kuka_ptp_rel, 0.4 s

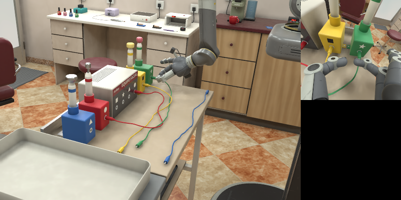R joints 4 67 -4 121 13 -76 105, 650 -44 74, 84 2 -54, 11 -99 13, 16, tips 0 -22 157, 30 110 168, 0 17 159, -30 111 167. Torso joints 915. Camera 77 1376 651, 36 -83 -42, -91 -42 5

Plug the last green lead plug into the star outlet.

PTP_REL {A1 -4.96, A2 -3.93, A3 -0.75, A4 5.21, A5 -14.69, A6 0.48, A7 -2.63}
GRIP(18.7)
SET_index({index_x 0.0, index_y 8.7, index_z -7.1})
SET_middle({middle_x 0.0, middle_y 0.0, middle_z 1.0})
SET_ring({ring_x 0.0, ring_y 7.5, ring_z -5.9})
